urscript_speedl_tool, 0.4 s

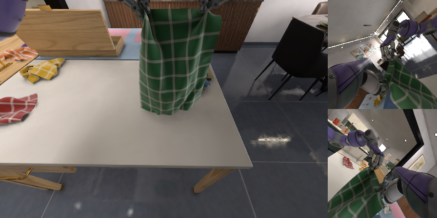R 105 75 378, -36 88 32, -80 -47 37, 0, tips 14 49 120, 23 53 125, 4 57 125, -12 50 122. L -51 75 378, 37 88 31, -81 46 -35, 0, tips 17 -39 124, 22 -54 127, 5 -50 125, -12 -47 122. Base. Head 0 50. Camera 1247, 0 77 64, 100 0 0

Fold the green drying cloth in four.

speedl(in_tool([-0.017, -0.003, 0.014, 0.13, -0.14, 0.34]), a=5) # right
rq_move(255) # right
set_thumb([0.000, 0.000, 0.000]) # right
set_index([0.000, 0.000, 0.000]) # right
set_middle([0.000, 0.000, 0.000]) # right
set_ring([0.000, 0.000, 0.000]) # right
speedl(in_tool([-0.018, 0.004, 0.016, -0.14, -0.17, -0.36]), a=5) # left
rq_move(255) # left
set_thumb([0.000, 0.000, 0.000]) # left
set_index([0.000, 0.000, 0.000]) # left
set_middle([0.000, 0.000, 0.000]) # left
set_ring([0.000, 0.000, 0.000]) # left
set_base([0.000, 0.000, 0.000])
set_head([0.00, 0.00])
